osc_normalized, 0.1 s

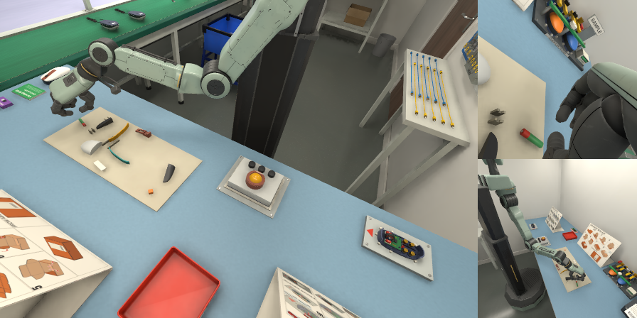R 155 -692 59, -18 -29 -94, 66 -75 10, 7, tips 22 38 129, 24 75 131, 8 53 90, -13 49 80. Base. Camera 766 -152 621, -64 6 -76, -4 99 11

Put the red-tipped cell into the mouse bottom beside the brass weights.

[0.000, 0.001, -0.016, 0.000, 0.000, 0.000, 0.88, 0.000, 0.000, 0.000, 0.000, 0.000, 0.000, 0.000, 0.000, 0.000, 0.000, 0.000, 0.000, 0.000, 0.000, 0.000]
